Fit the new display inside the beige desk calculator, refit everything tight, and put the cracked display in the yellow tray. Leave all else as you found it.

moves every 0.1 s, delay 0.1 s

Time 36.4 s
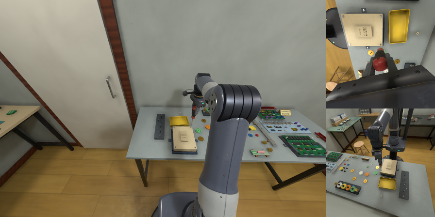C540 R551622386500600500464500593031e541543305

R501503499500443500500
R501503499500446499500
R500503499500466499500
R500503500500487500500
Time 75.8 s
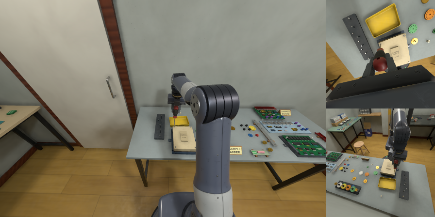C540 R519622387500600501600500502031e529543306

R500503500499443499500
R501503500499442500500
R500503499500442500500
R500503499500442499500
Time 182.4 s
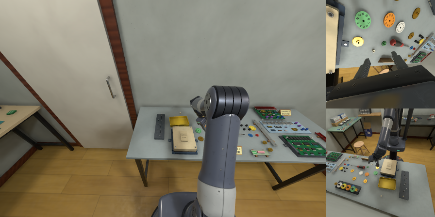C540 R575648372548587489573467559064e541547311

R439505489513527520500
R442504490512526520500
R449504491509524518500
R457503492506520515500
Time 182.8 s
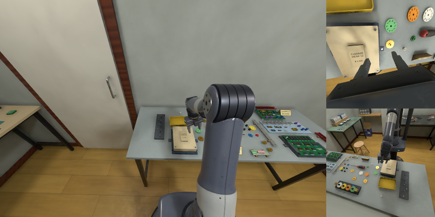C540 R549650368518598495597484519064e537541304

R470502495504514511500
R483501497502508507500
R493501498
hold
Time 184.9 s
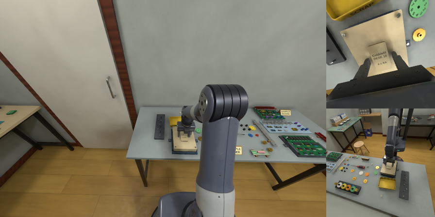C540 R534662366500600500600500496064e535543306

hold
R501500500500500500476
hold
hold
R500499499
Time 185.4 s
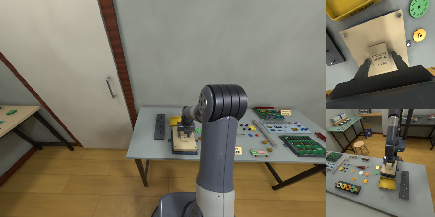C540 R534662366500600500600500496064e535544307

hold
hold
hold
hold
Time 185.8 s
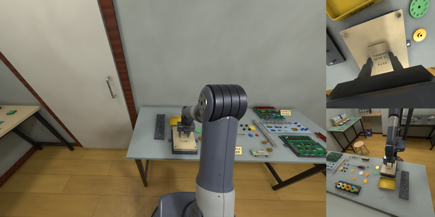C540 R534662366500600500600500496048e535543307

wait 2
R501498499
R501496499500500500490
R500492500
R500488500
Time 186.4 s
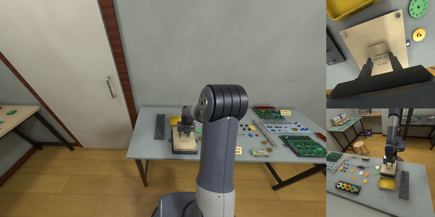C540 R534661366500600500600500496047e535543306

R500485499
R501483499
R501486499
R501491499
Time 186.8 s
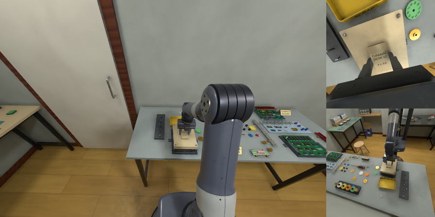C540 R534655366500600500600500496047e535541303

hold
hold
hold
R497494499
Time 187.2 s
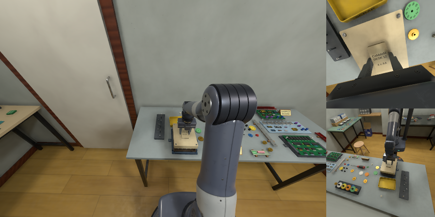C540 R534654366500600500600500496047e535540302

R492489499
R479485499
R466485499
R455489498
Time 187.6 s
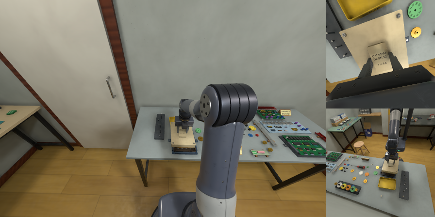C540 R527649366500600500600500496047e533539300

R448495498
R446498498
R446499498
R446499498501500501500
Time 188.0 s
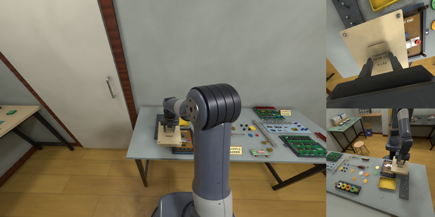C540 R505647365501600500600499496047e525540299

R445500498
R446499498
R447500498
R447504497
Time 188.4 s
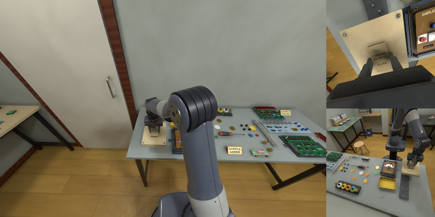C540 R480647365500600501600500496047e514543301

R450509498
R459519498
R470527499
R484530499
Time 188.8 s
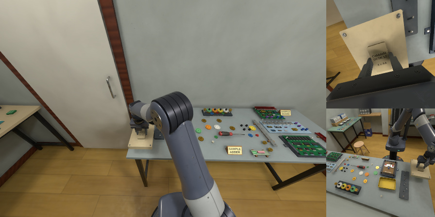C540 R460654365501600501600499496047e503550305

R495528499
R500523499
R501516499
R501509499
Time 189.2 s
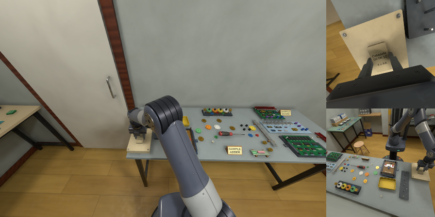C540 R457666365500600501600500496047e497556310

R501503499
hold
R501501500501500501516
hold
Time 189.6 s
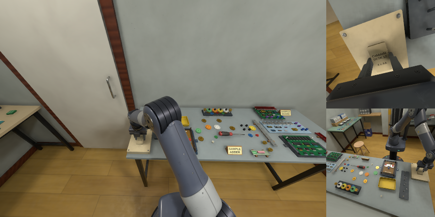C540 R457667364500600500600500496047e497557311

hold
hold
R501499499500500500500
hold
hold
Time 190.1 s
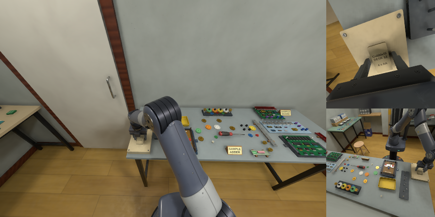C540 R457668365500600501600500496063e497557311

R501494499500501500500
R502488499500504500491
R507479499500514500500
R516474499500526500486
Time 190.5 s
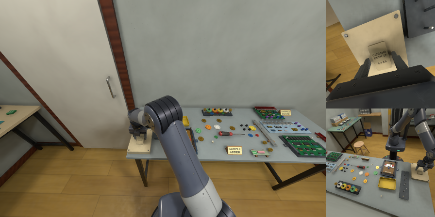C540 R458664364500600501600500491058e497556310

R529477499500539501500
R539485499500549501494
R545494498500553501500
R548500498500554500494
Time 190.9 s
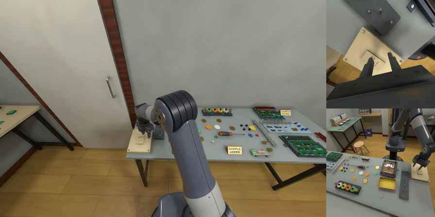C540 R471656364500600501575501434043e505549306

R550501498500555500500
R549501498500555500495
R549502497500554500500
R549502497500554500500
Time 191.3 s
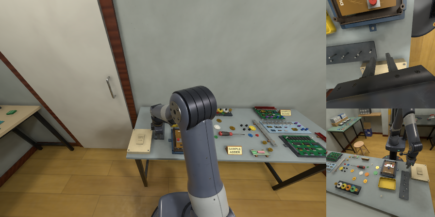C540 R492657363500600500501500400032e516544304

R549502498500554501500
R547502498500553500500
R545502498500550500500
R539501498500543500500
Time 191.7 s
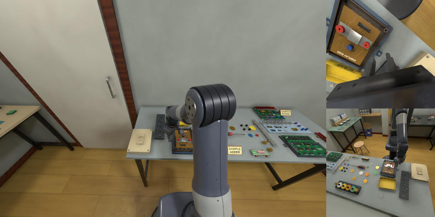C540 R513658362500600500428500431032e525542303

R528501498500531500500
R517501499500519499500
R508500499500508499500
hold
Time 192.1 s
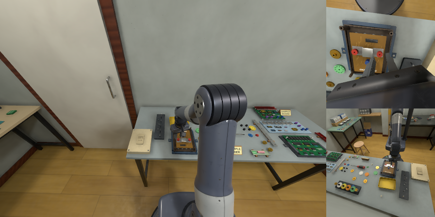C540 R524659362500600500406500466032e530541302

hold
R500500500500500500500
hold
R500503499
R500506499
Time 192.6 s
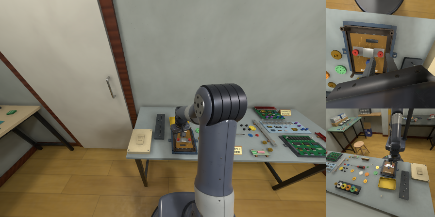C540 R524659362500600500406500466032e531541303

R500511500
R501514500
R501511499
R501506499
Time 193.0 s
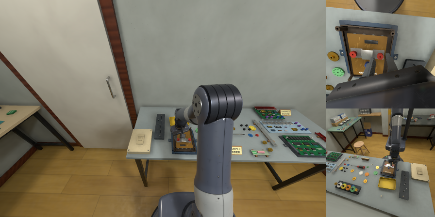C540 R524664362500600500406500466032e530543306

hold
hold
R500499500500500500480
hold
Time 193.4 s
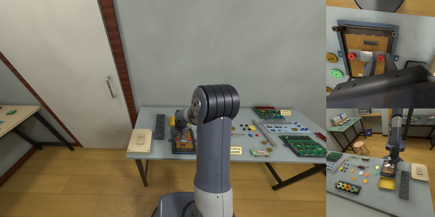C540 R524665362500600500406500466032e530543307

hold
hold
hold
R501500499501500500492
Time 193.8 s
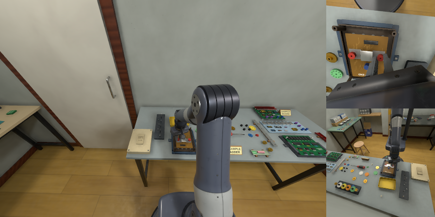C540 R524665362500600500406500466018e530544307

hold
R501500499500500500500
hold
R501500499500496500500
R501500499500477500500
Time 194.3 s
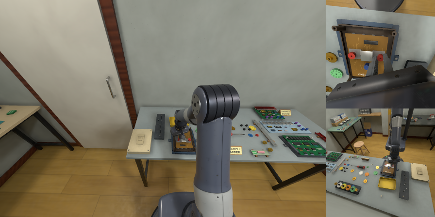C540 R524665362500600500406500466018e530543306

R500500499500456500500
R500500499500447500500
R501500500500446499500
R501500500500446499500
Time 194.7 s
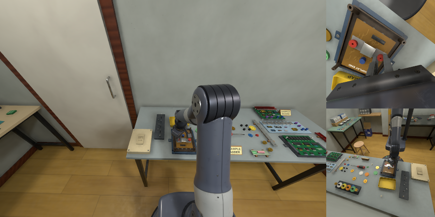C540 R524665362500600501438500422018e530543306

R501500500500446499500
R501500500500446499500
R501500500500446499500
R500500500500445499500
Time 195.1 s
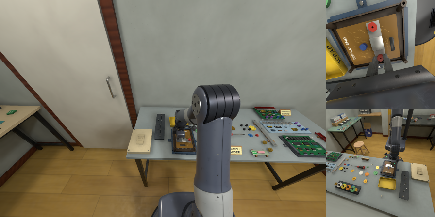C540 R524665362500600500515500401018e530543307

R500500500500445500500
R500500500500446500500
R501500500500446499500
R501500500500446499500
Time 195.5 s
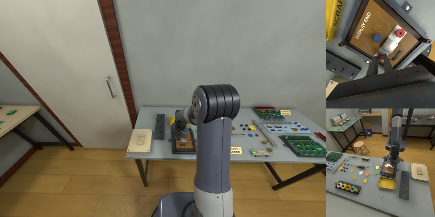C540 R524665362500600500583500444018e530543307

R501500500500446499500
R500500500500445499500
R500500500500445499500
R500500500500445499500
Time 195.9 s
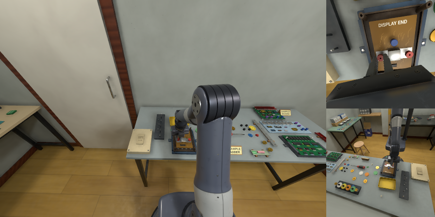C540 R524665362500600500597500523018e530543307

R500500500500446499500
R500500500500446500500
R500500500500445500500
R500500499500446500500
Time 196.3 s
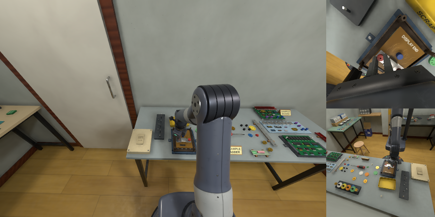C540 R524665362500600500548500588018e530543307

R500500499500445499500
R500500499500445499500
R500500499500446500500
R500500499500446500500
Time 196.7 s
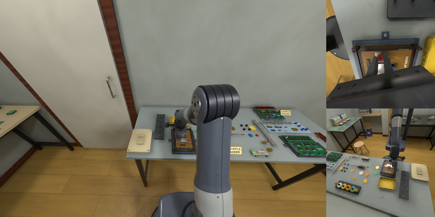C540 R524665362500600500468500595018e530543307

R500500499500446500500
R500500499500445500500
R500500499500449499500
R500500498500469499500
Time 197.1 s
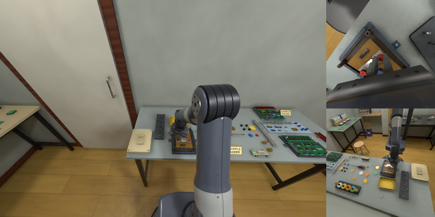C540 R524665362500600500408499540018e530543306

R501500498500489500500
hold
R500500499500500500500
R500500499500500500510
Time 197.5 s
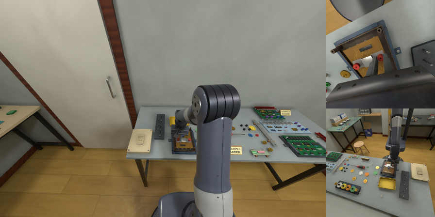C540 R524665362500600501401500513018e530543306

R500500499500500500509
hold
hold
R501499500500504500500
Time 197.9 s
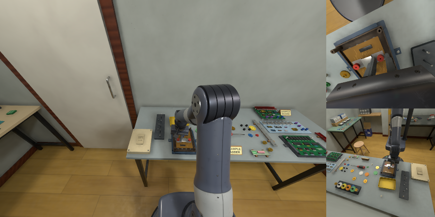C540 R524665362500600500401500513027e530543306

R501499500500525500500
R501500500500546500500
R500500499500555501500
R500499499500557501500
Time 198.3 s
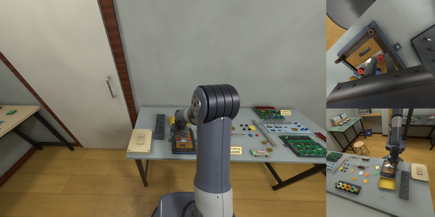C540 R524665362500600500412500548027e530543307

R501499499500558500500
R501500500500558500500
R500500500500557501500
R500499500501557501500
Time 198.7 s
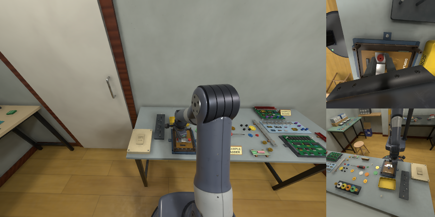C540 R524665362500600500480500598027e530543307

R501499499500558500500
R501499499500558500500
R500500499500558500500
R500500499500558501500
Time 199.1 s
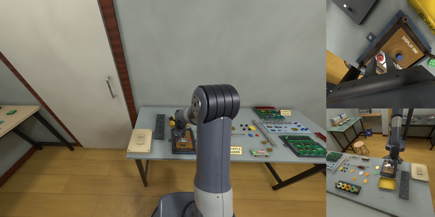C540 R524665362500600500563500578027e530543307

R501500500500558501500
R501499500500557500500
R500499499500557500500
R500499499501557501500
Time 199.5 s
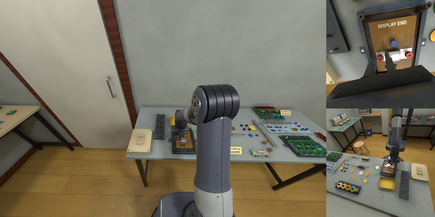C540 R524665362500600500600500501027e530544307

R501500499501558501500
R501500499500558500500
R500499499500558500500
R500499500500557501500
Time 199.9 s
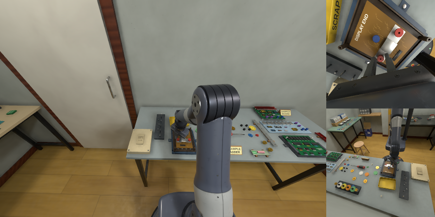C540 R524666362500600500565500424027e530543307

R501500500500557501500
R501500499500557500500
R500499499501557500500
R500499499501558500500
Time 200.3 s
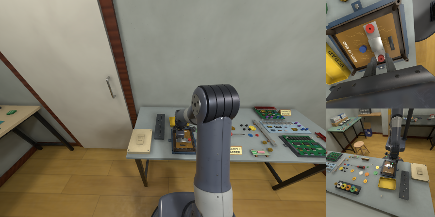C540 R524666362500600500483500401027e530544307

R500499499500558501500
R500500500500554501487
R501500500500533500500
R501499499500512500500
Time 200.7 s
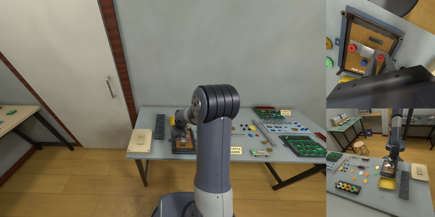C540 R524665362500600500415500448025e530543307

hold
R500499499500496500500
R500499500500475500493
R500499500500453500504
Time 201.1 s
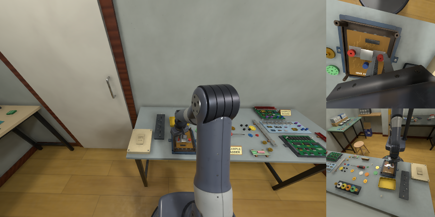C540 R524666362500600500411500455019e530543307

R501499500501444500500
R501499499500442500500
R501499499500442499500
R500499500500442499500
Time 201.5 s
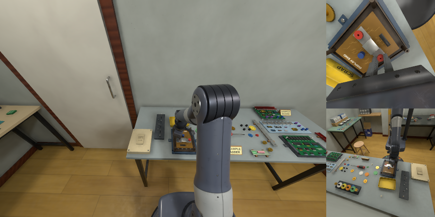C540 R524665362500600500468500405018e530543307

R500499500500443500500
R501499500500443500500
R501499499500442500500
R501499499500442500500
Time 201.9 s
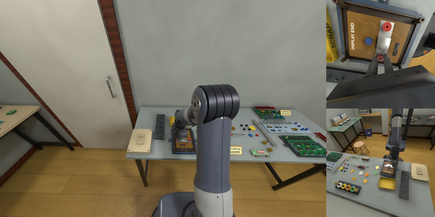C540 R524665362500600500552500415018e530543307

R500499500500443499500
R500499500500442499500
R500499500500442500500
R500499500500442500500
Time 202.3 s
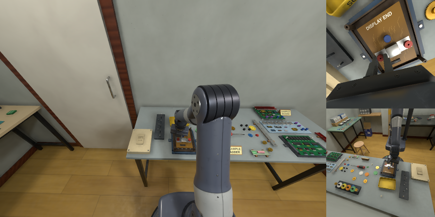C540 R524665362500600500599500486018e530543307

R500499500500442500500
R500499500500443500500
R500499500500442499500
R500499500501442499500
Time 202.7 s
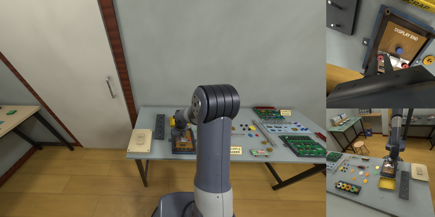C540 R524665362500600500574500567018e530544307

R500500499500442500500
R501500499500442500500
R501500499500443500500
R501500499500442499500
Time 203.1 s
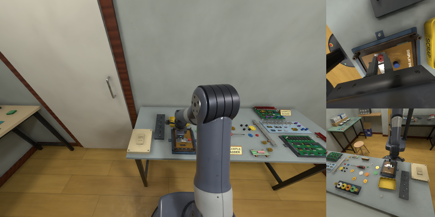C540 R524665362500600500496500600018e530543307

R501500499500443499500
R500500499500442499500
R500500499500442500500
R500500499500447500500
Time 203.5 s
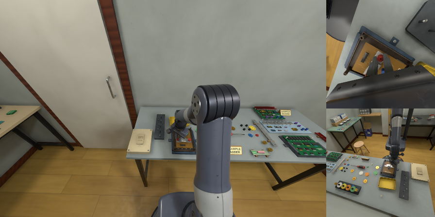C540 R524665362500600500420500560018e530543306

R501500499500467500500
hold
hold
hold
